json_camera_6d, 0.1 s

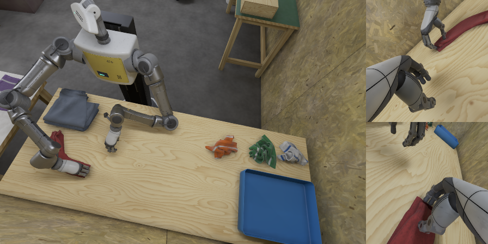R -626 287 1057, -11 41 91, 96 27 0, 49, tips 13 18 134, 25 84 135, 6 84 135, -12 84 131. L -436 138 1092, -8 42 90, 37 -83 42, 43, tips 14 -21 134, 25 -80 135, 6 -81 135, -11 -81 131. Base. Camera 1150, 8 -42 -90
{"right": {"position": [-0.626, 0.287, 1.057], "rotation": [0.243, -0.873, 0.424, 0.964, 0.266, -0.004], "gripper": 0.049, "thumb": [0.013, 0.018, 0.134], "index": [0.025, 0.084, 0.135], "middle": [0.006, 0.084, 0.135], "ring": [-0.012, 0.084, 0.131]}, "left": {"position": [-0.436, 0.138, 1.092], "rotation": [-0.925, -0.370, 0.092, 0.373, -0.829, 0.417], "gripper": 0.043, "thumb": [0.014, -0.021, 0.134], "index": [0.025, -0.080, 0.135], "middle": [0.006, -0.081, 0.135], "ring": [-0.011, -0.081, 0.131]}, "base": [0.000, 0.000, 0.000]}

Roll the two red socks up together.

{"right": {"position": [-0.627, 0.287, 1.058], "rotation": [0.242, -0.872, 0.425, 0.964, 0.266, -0.005], "gripper": 0.049, "thumb": [0.013, 0.018, 0.134], "index": [0.025, 0.083, 0.135], "middle": [0.007, 0.084, 0.135], "ring": [-0.012, 0.083, 0.131]}, "left": {"position": [-0.437, 0.138, 1.092], "rotation": [-0.925, -0.370, 0.091, 0.373, -0.829, 0.417], "gripper": 0.043, "thumb": [0.014, -0.021, 0.134], "index": [0.025, -0.080, 0.135], "middle": [0.006, -0.080, 0.135], "ring": [-0.011, -0.081, 0.131]}, "base": [0.000, 0.000, 0.000]}
